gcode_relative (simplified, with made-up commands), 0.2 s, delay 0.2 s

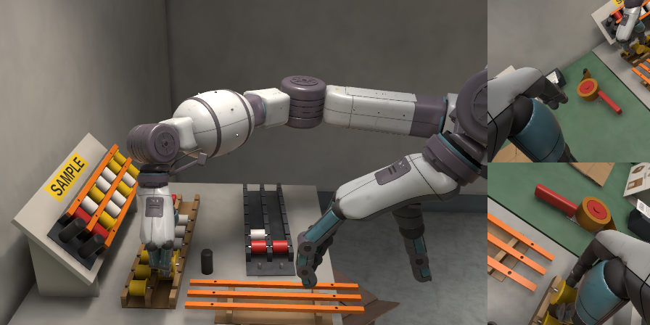R 851 71 93, 1 -23 -97, -3 97 -23, 13, tips 21 33 153, 23 81 155, 9 54 82. L 520 399 334, 0 0 -100, -100 0 0, 119, tips 22 14 152, 30 -130 154, 6 -130 154. Base. Camera 654 929 726, 4 -91 -42, -100 -4 0

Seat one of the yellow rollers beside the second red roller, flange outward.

T1 G91 G1 X-36.1 Y-32.2 Z0.1 A4.1 B-0.1 C0.5 S0.0
T1 M100 (middle) 0.0 1.1 -1.3
